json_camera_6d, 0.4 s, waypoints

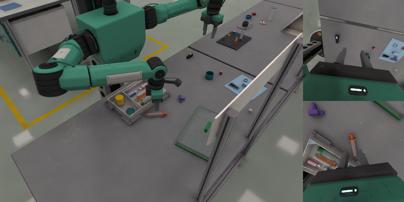R 23 19 929, 3 70 71, 7 71 -70, 32. L 328 -381 1153, 3 70 71, 70 49 -51, 46. Base. Camera 749, -3 -70 -71
{"right": {"position": [0.023, 0.019, 0.929], "rotation": [0.997, -0.068, 0.031, 0.070, 0.712, -0.699], "gripper": 0.032}, "left": {"position": [0.328, -0.381, 1.153], "rotation": [0.712, -0.513, 0.479, 0.701, 0.494, -0.514], "gripper": 0.046}, "base": [0.000, 0.000, 0.000]}

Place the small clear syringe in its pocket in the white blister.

{"right": {"position": [0.024, 0.052, 0.962], "rotation": [0.997, -0.074, 0.035, 0.077, 0.710, -0.700], "gripper": 0.032}, "left": {"position": [0.328, -0.381, 1.153], "rotation": [0.712, -0.514, 0.478, 0.701, 0.494, -0.514], "gripper": 0.046}, "base": [0.000, 0.000, 0.000]}
